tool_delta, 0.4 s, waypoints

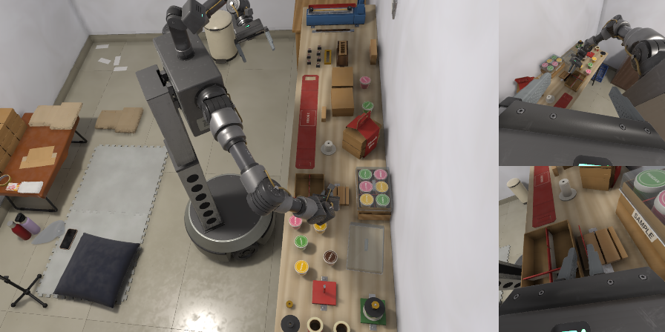R 134 1567 922, 18 61 77, 97 -1 -22, 20. L -105 1083 1293, 32 50 -81, -95 12 -30, 110. Camera 2461, -11 81 57, 99 13 0

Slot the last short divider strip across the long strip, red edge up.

R501508500509500494500 L500500500
